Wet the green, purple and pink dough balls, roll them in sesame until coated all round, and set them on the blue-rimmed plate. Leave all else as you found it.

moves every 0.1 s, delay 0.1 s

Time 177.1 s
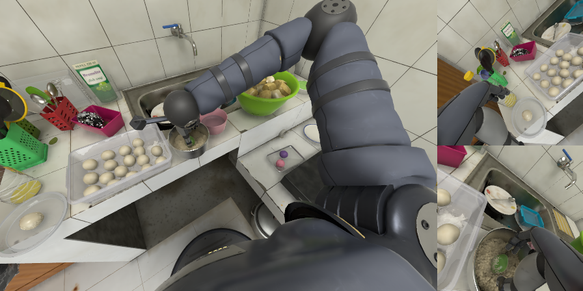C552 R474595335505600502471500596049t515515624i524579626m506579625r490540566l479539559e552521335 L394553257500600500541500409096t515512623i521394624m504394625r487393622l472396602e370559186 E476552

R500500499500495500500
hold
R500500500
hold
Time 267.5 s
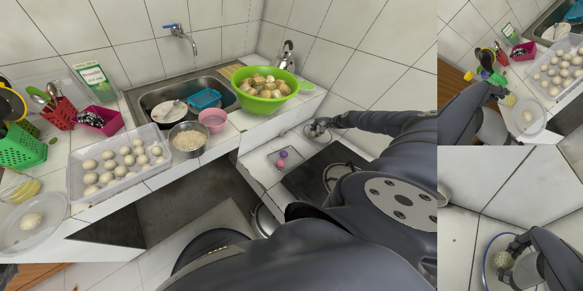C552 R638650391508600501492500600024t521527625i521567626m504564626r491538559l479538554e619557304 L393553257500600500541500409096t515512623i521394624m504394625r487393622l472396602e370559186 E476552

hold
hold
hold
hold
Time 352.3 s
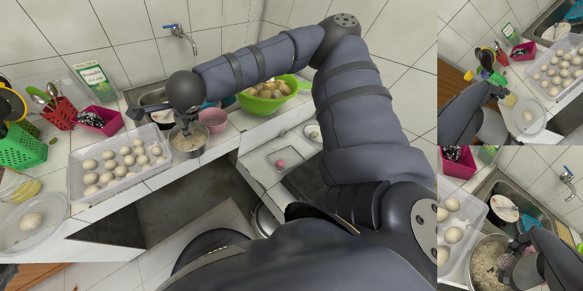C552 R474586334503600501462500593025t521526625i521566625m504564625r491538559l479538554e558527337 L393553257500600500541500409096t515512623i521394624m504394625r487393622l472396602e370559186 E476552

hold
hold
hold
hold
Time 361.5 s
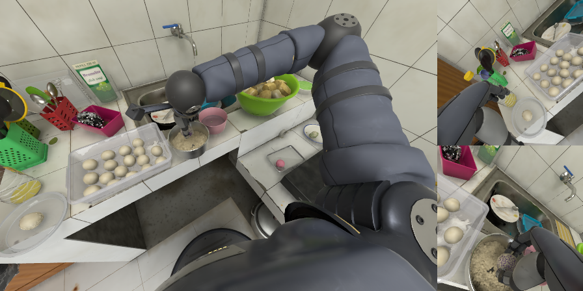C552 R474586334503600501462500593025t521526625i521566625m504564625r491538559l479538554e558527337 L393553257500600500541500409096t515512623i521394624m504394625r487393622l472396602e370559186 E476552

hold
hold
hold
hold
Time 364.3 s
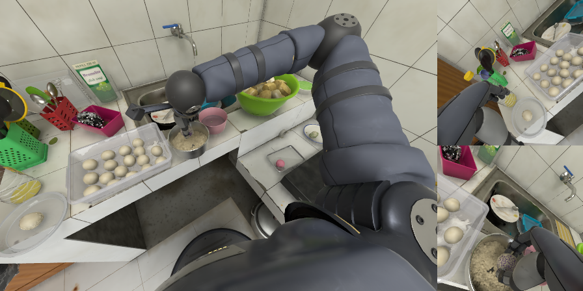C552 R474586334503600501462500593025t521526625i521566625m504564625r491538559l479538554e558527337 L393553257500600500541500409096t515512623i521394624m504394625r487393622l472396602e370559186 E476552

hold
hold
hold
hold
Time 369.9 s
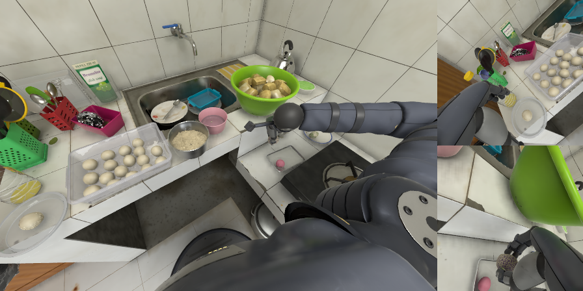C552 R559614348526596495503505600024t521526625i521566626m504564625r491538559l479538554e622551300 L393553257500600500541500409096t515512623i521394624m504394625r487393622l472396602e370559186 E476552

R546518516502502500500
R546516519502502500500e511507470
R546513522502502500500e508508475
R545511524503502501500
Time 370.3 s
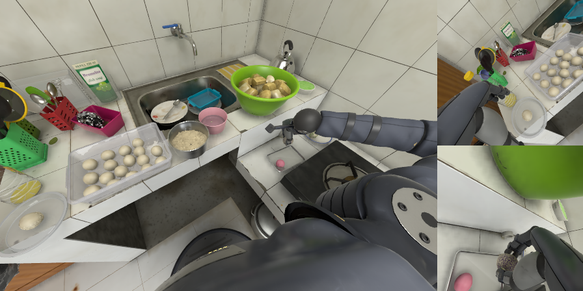C552 R580623355526596495507503600024t521526625i521566626m504564625r491538559l479538554e629554286 L393553257500600500541500409096t515512623i521394624m504394625r487393622l472396602e370559186 E476552

R544509525504501501500
R544509526504501500500
R544508528504501500500
R543507529504501501500
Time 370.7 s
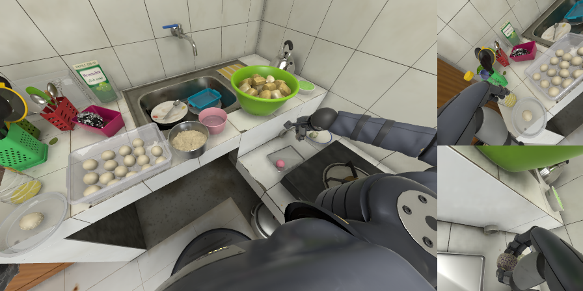C552 R600628366525597499509499600024t521526625i521566626m504564625r491538559l479538554e630555279 L393553257500600500541500409096t515512623i521394624m504394625r487393622l472396602e370560186 E476552

R542507530504501501500
R542507530504501501500e496501512
R542508530503502500500
R541508530503502500500
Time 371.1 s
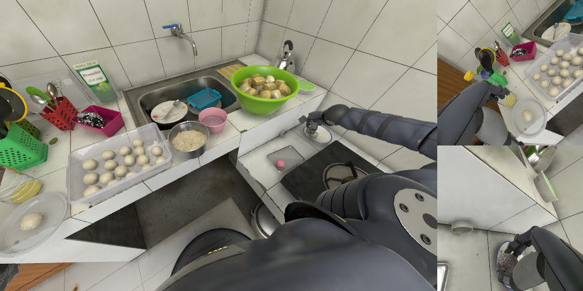C552 R619631380523597504510494599024t521526625i521566626m504564625r491538559l479538554e629555283 L393553257500600500541500409096t515512623i521394624m504394625r487393622l472396602e370560186 E476552

R540511530503501500500
R538512529502501500500
R531511524
R523510518501501500500
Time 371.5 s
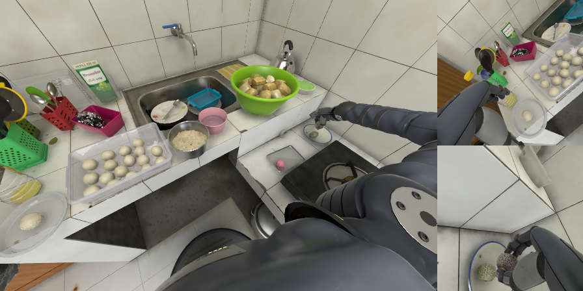C552 R637635393523597507513490599024t521526625i521566626m504564625r491538559l479538554e625553295 L393553257500600500541500409096t515512623i521394624m504394625r487393622l472396602e370559186 E476552

R512505510
hold
R500500500
hold
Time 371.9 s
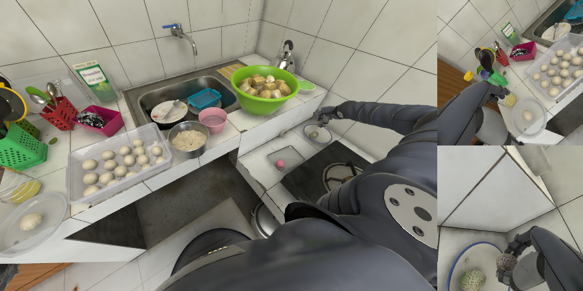C552 R643638398523597507513489599024t521526625i521566626m504564625r491538559l479538554e621554302 L393553257500600500541500409096t515512623i521394624m504394625r487393622l472396602e370559186 E476552

R500501500
R501507500
R502514500
R502521501e492511510
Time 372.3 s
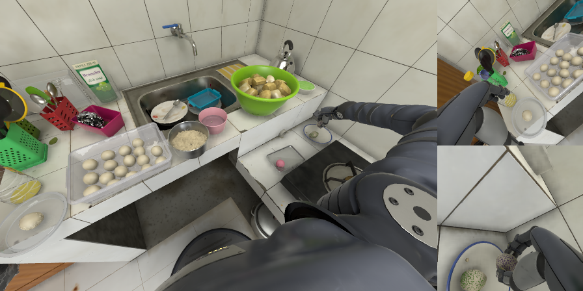C552 R644639398523597507514489599024t521526625i521566626m504564625r491538559l479538554e620554303 L393553257500600500541500409096t515512623i521394624m504394625r487393622l472396602e370559186 E476552

R503525501
R503523501
R502517501
R501510500
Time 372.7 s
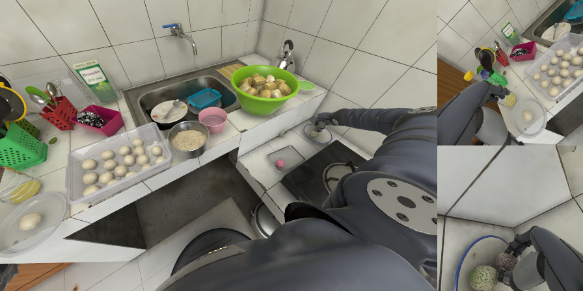C552 R645649399523597507514489599024t521526625i521566626m504564625r491538559l479538554e616558308 L393553257500600500541500409096t515512623i521394624m504394625r487393622l472396602e370559185 E476552

hold
hold
hold
Rt494491500i503510500m503512500r500502507l500501503
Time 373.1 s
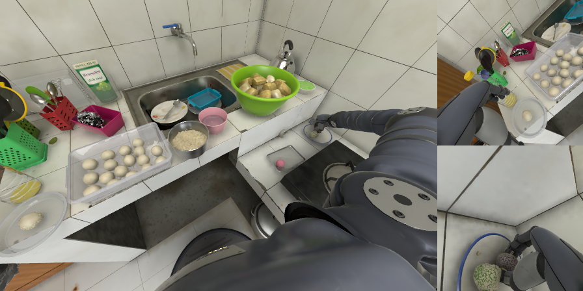C552 R645653394523597507514489598024t520526624i521566626m504564625r491538559l479538554e614561305 L393554253500600500541500409096t515512623i521394624m504394625r487393622l472396602e369560182 E476552

Rt493486499i503515499m504518499
R500500500t494486499i502512499
R500498500t497489499i500504500m500505500l501500502
R500495500t499494500i500499501m499499501
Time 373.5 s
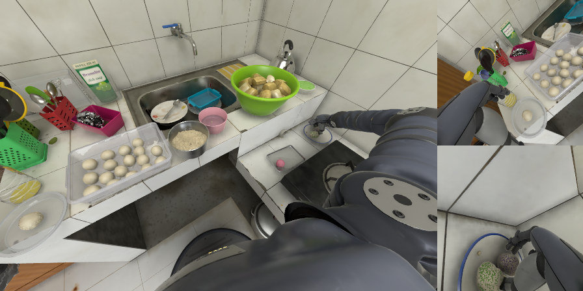C552 R645651399523597507513489599050t513515624i524579625m508580625r491540566l479539557e615560309 L393553257500600500541500409096t515512623i521394624m504394625r487393622l472396602e370559186 E476552

R499493500t501499501m499497501
R499489500t503504501i500499500l500501501
R499485499t503506501
R497479499
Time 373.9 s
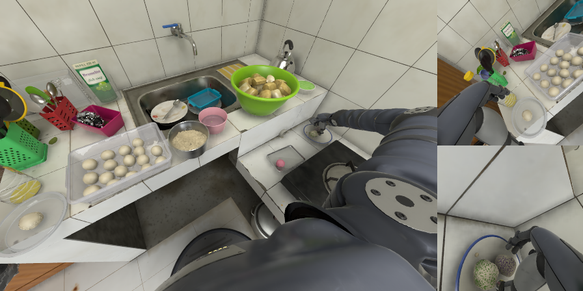C552 R645648398523597507514489599053t513511624i524578626m507579626r491540566l479539559e617558307 L393553257500600500541500409096t515512623i521394624m504394625r487393622l472396602e370559186 E476552

R495477497
R485483488499500502500
R474491478497501503500
R466495472497501503500
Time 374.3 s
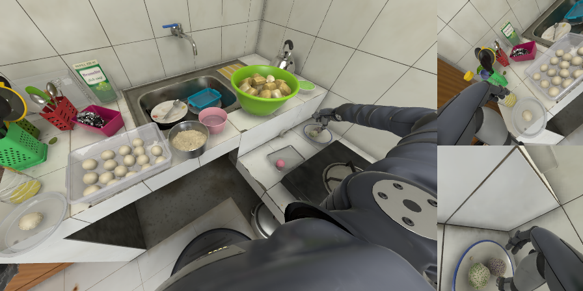C552 R641640396522597507514490599048t515515625i524578625m507578626r491540566l479539559e622554300 L393553257500600500541500409096t515512623i521394624m504394625r487393622l472396602e370559186 E476552

R461497469497501503500
R459499467496501503500
R459499466496501503500
R459500466497501504500
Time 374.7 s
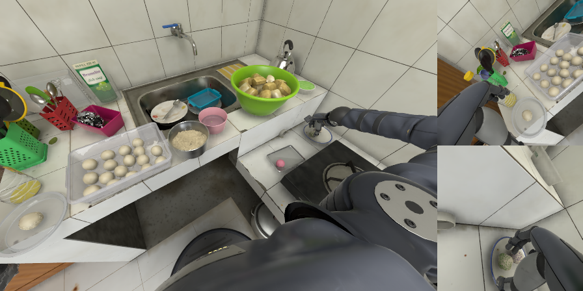C552 R625638383518598502516495599048t515515625i524578625m507578626r491540566l479539559e627552289 L393553257500600500541500409096t515512623i521394624m504394625r487393622l472396602e370559186 E476552

R459500467497501504500
R459500467496501504500
R459500466496501504500
R459500466496502504500
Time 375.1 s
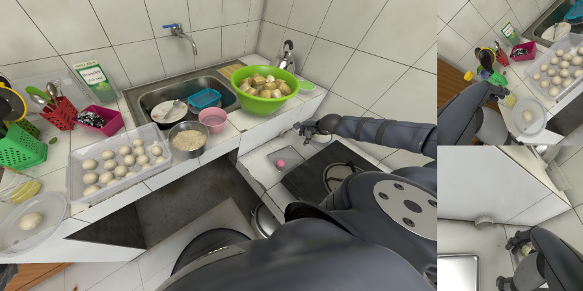C552 R606638368513599497517500598048t515515625i524578625m507578626r491540566l479539559e630551282 L393553257500600500541500409096t515512623i521394624m504394625r487393622l472396602e370559186 E476552

R459499467496502503500
R460499468496501503500
R462500469496501504500
R468500474497501503500
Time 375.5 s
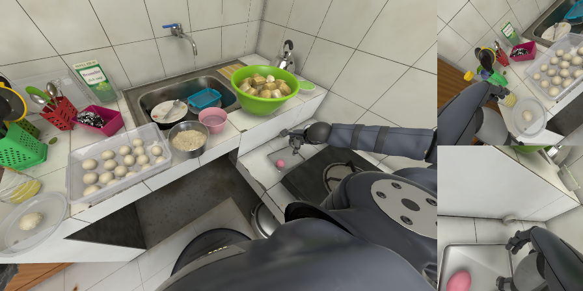C552 R588638353508599492520506598048t515515625i524578625m507578626r491540566l479539559e630550281 L393553257500600500541500409096t515512623i521394624m504394625r487393622l472396602e370559186 E476552

R476500480498501502500
R487501489
R497501497499500501500
R500500500
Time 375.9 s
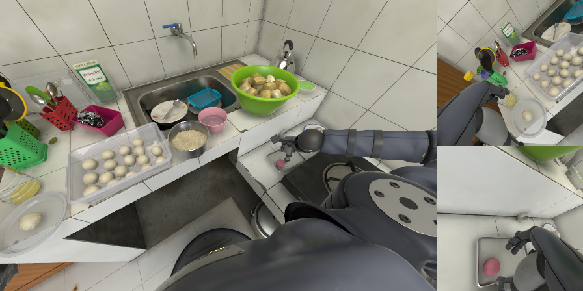C552 R577638344505599489521510597048t515515625i524578625m507578626r491540566l479539559e629551283 L393553257500600500541500409096t515512623i521394624m504394625r487393622l472396602e370559186 E476552

hold
R500501500
R500508500
R501516499
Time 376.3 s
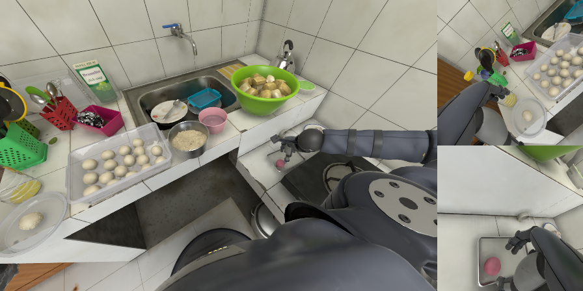C552 R577638344504599488521510597048t515515625i524578625m507578626r491540566l479539559e629551283 L393553257500600500541500409096t515512623i521394624m504394625r487393622l472396602e370559186 E476552

R501524499
R500527499
R500525498
R501519499
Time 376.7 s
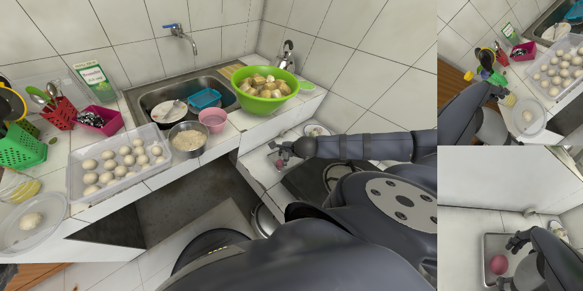C552 R578647343505599488521510597048t515515625i524578625m507578626r491540566l479539559e627552288 L393553257500600500541500409096t515512623i521394624m504394625r487393622l472396602e370559186 E476552

R501510499
R500503499
hold
hold
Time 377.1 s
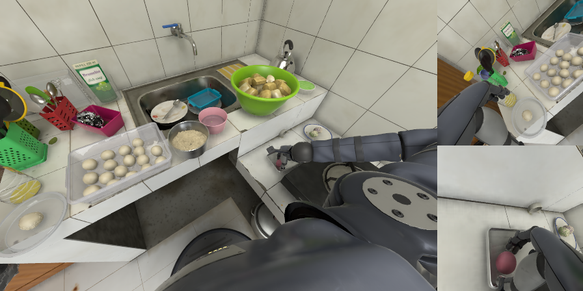C552 R578653343504599489521510597048t515515625i524578625m507578626r491540566l479539559e626553291 L393553257500600500541500409096t515512623i521394624m504394625r487393622l472396602e370559186 E476552

Rt506512500i497491501m497489500r499498494l500498495
hold
Ri498490500r500498494l500499496
hold
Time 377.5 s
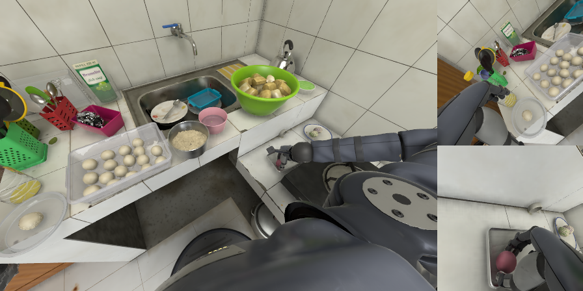C552 R578653343505599488521510597033t520523625i522572626m504570626r490538561l479538556e626553291 L393553257500600500541500409096t515512623i521394624m504394625r487393622l472396602e370559186 E476552

hold
Ri500497499
hold
hold
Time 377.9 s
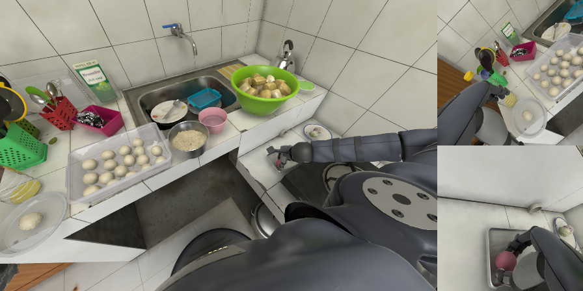C552 R578653343505599489521510597028t521525625i521568626m504568626r490537559l479538554e626553291 L393553257500600500541500409096t515512623i521394624m504394625r487393622l472396602e370559186 E476552

hold
R500492501
R500483501
R499476501
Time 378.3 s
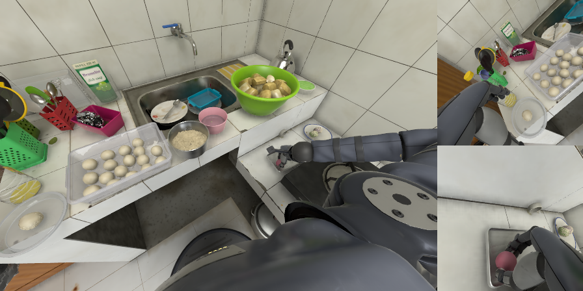C552 R578651343505599489521510597028t521525625i521568626m504567626r490537559l479538554e627553291 L393553257500600500541500409096t515512623i521394624m504394625r487393622l472396602e370559186 E476552

R499472502
R499475502e505499485 Le500501500
R499481501
R500489501
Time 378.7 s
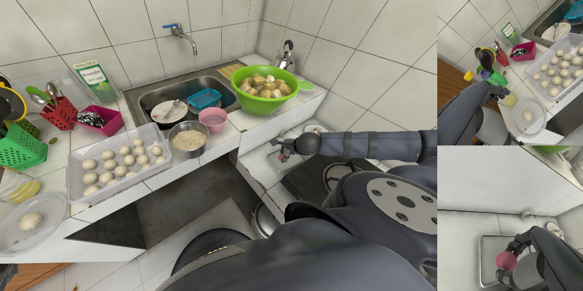C552 R578641344505599488521510597028t521525625i521568626m504567626r490537559l479538554e629551284 L393553257500600500541500409096t515512623i521394624m504394625r487393622l472396602e370559186 E476552

hold
hold
R500500500
R499498500
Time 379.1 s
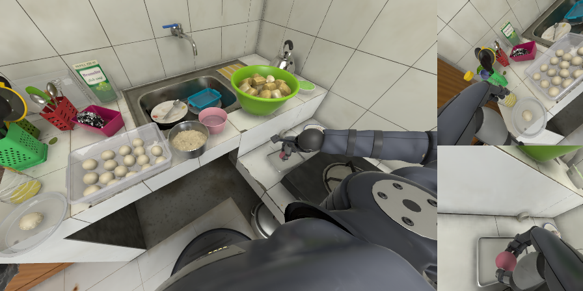C552 R578638344504599488521510597027t521525625i521568626m504567626r490537559l479538554e630551283 L393553257500600500541500409096t515512623i521394624m504394625r487393622l472396602e370559186 E476552

R497487500
R494475500499499499500
R486464500499498498500
R478457500498497497500
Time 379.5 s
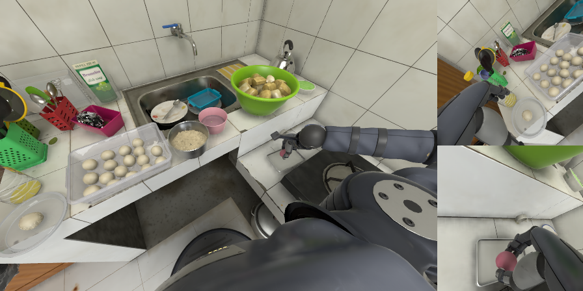C552 R576632344505599488520511597027t521525625i521568626m504567626r490537559l479538554e630551281 L393553257500600500541500409096t515512623i521394624m504394625r487393622l472396602e370559186 E476552

R473455499497496497500
R471455498497495496500
R469456496497494495500
R467457495497493495500
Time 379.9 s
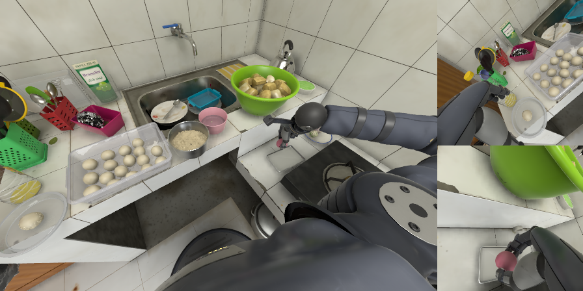C552 R565613343511598485515513598027t521526625i521568626m504567626r490537559l479538554e628551288 L393553257500600500541500409096t515512623i521394624m504394625r487393622l472396602e370559186 E476552

R467458494498492494500
R467459493498490493500e474489541
R467462495500487492500e471484540
R467465498502486492500e470481537
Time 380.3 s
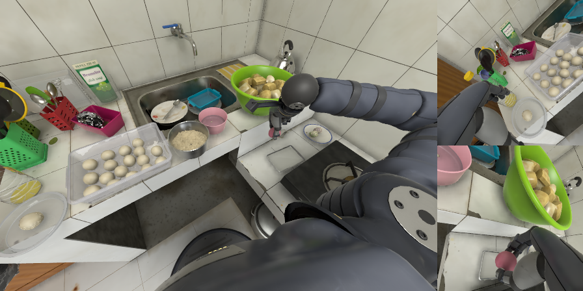C552 R551594340522596484503515599027t521526625i521568626m504567626r490537559l479538554e619549305 L393553257500600500541500409096t515512623i521394624m504394625r487393622l472396602e370559186 E476552

R466474506505485494500e470486532
R463482515506484496500e470488528
R460491522506486498500
R456496526506489499500
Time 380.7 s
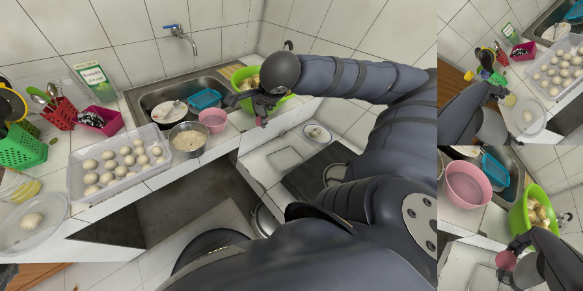C552 R536582343533594497482510598027t521526625i521568626m504567626r490537559l479538554e605542320 L394553257500600500541500409096t515512623i521394624m504394625r487393622l472396602e370560186 E476552

R454501525505491500500
R453504524504493501500
R453507521503494502500
R454509518502495502500e460500517
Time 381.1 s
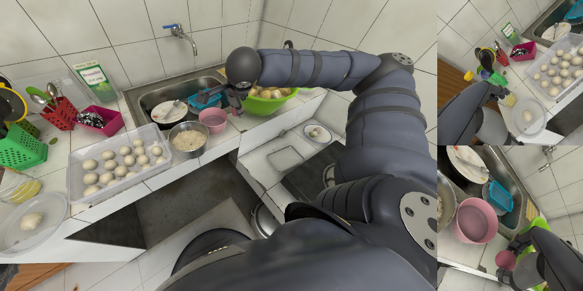C552 R516581355534594509468503595027t521526625i521568626m504567626r490537559l479538554e589540331 L393553257500600500541500409096t515512623i521394624m504394625r487393622l472396602e370559186 E476552

R461509514502497501500e466499513
R470508510502498501500
R484505505
hold
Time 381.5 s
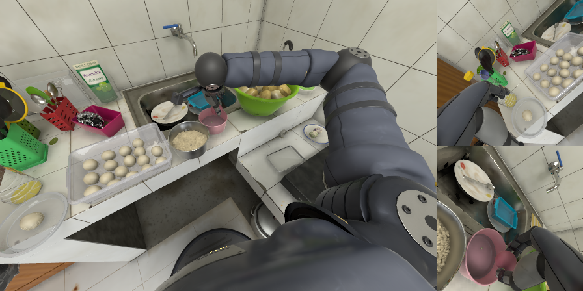C552 R499585361532594513463500593027t521526625i521568626m504567626r490537559l479538554e573541337 L393553257500600500541500409096t515512623i521394624m504394625r487393622l472396602e370560186 E476552

hold
hold
R501512501502500496500
R502524502503500492500
